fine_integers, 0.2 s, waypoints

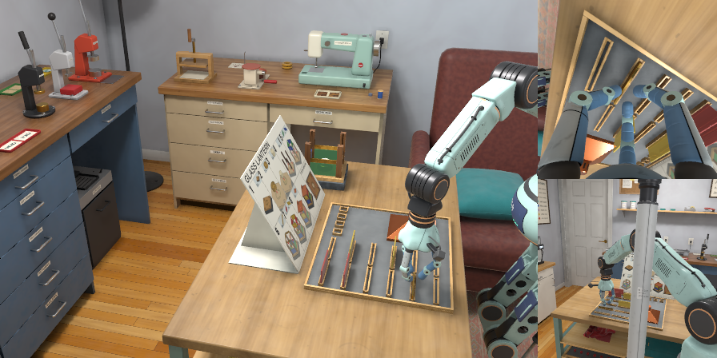R 421 466 915, 0 0 -100, 100 -7 0, 21, tips 0 -19 147, 16 9 147, -16 9 147. Base. Camera 560 1626 1780, 17 -86 -48, -98 -19 0
42082,46631,91477,22953,21436,-27,2072,0,-1851,14693,1577,909,14653,-1578,938,14653,0,0,0

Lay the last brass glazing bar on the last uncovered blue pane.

42148,46575,91377,22856,21536,-31,2082,0,-1858,14692,1569,912,14656,-1586,943,14713,-9,-1,0
